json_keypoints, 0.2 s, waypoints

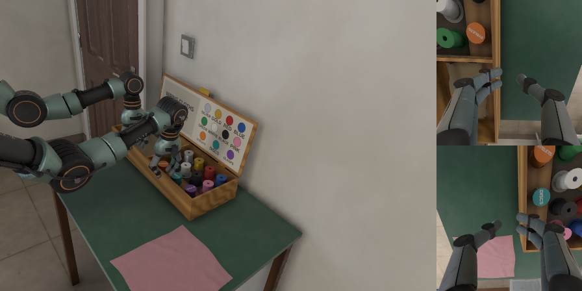R 612 -109 155, 0 11 -99, 100 -2 0, 24, tips 0 -21 146, 12 20 147, -12 20 147. L 616 94 155, 0 -10 -99, -100 2 0, 24, tips 0 21 146, 12 -20 146, -12 -20 146. Base. Camera 161 -764 736, 63 60 -50, 73 -67 13
{"right": {"points": [612.0, -122.0, 274.3, 590.2, -108.8, 155.0, 634.5, -109.6, 155.0], "thumb": [0.0, -21.3, 145.7], "index": [11.5, 20.2, 146.9], "middle": [-11.5, 19.9, 146.8]}, "left": {"points": [615.8, 106.8, 274.4, 593.6, 94.8, 155.0, 637.6, 94.1, 155.1], "thumb": [0.0, 21.1, 145.6], "index": [11.5, -19.9, 146.5], "middle": [-11.5, -20.1, 146.5]}, "base": [0.0, 0.0, 0.000]}

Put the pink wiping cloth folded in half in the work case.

{"right": {"points": [612.6, -123.1, 273.6, 590.1, -109.7, 154.3, 635.6, -110.6, 154.3], "thumb": [0.0, -21.4, 145.7], "index": [11.5, 20.2, 146.8], "middle": [-11.5, 21.0, 147.0]}, "left": {"points": [616.3, 106.3, 274.1, 593.7, 94.5, 154.7, 638.5, 93.7, 154.7], "thumb": [0.0, 21.8, 145.6], "index": [11.5, -20.6, 146.2], "middle": [-11.5, -20.4, 146.3]}, "base": [-41.8, -118.2, 0.000]}
